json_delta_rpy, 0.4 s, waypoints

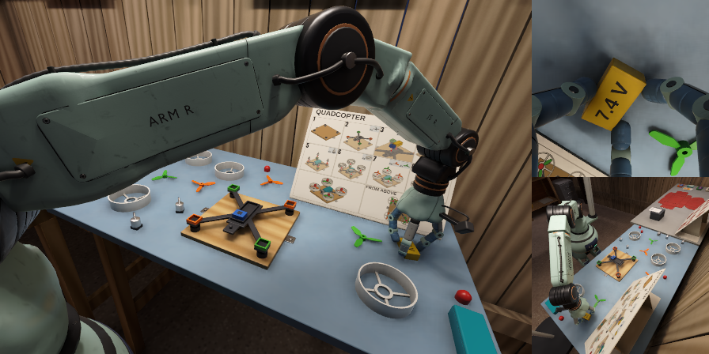R 480 -447 22, 0 -1 -100, -26 96 -1, 40, tips 0 -30 147, 24 14 147, -22 14 147. Base. Camera -82 -297 406, 83 33 -45, 40 -92 7

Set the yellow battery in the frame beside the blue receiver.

{"arm": {"position": {"x": -0.1, "y": 0.0, "z": 0.5}, "grip": 0.13, "thumb": {"thumb_x": 0.0, "thumb_y": 11.5, "thumb_z": -4.2}, "index": {"index_x": -12.8, "index_y": -8.6, "index_z": -5.6}, "middle": {"middle_x": 11.0, "middle_y": -6.8, "middle_z": -5.5}}, "base": {"forward": 0.2, "left": 0.0, "turn_left": 0.0}}
